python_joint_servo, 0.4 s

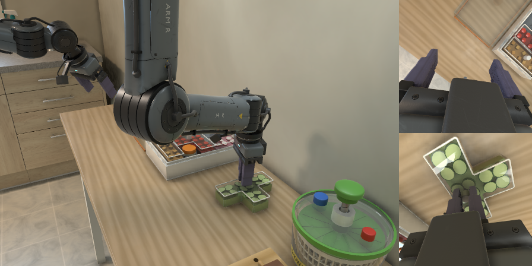R joints -15 2 7 93 -18 -77 56, 320 -284 54, -1 0 -100, -71 -71 1, 15. L joints -30 43 -35 133 27 -62 28, 289 220 225, 50 0 -87, 0 -100 0, 94. Torso joints 744. Base. Camera -393 -587 575, 76 48 -45, 54 -84 0
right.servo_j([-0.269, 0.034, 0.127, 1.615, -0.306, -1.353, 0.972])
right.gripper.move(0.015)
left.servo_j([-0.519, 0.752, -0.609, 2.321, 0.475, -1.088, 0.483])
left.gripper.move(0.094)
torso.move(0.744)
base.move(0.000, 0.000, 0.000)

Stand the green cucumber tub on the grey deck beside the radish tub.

right.servo_j([-0.276, 0.020, 0.142, 1.658, -0.315, -1.387, 0.967])
right.gripper.move(0.000)
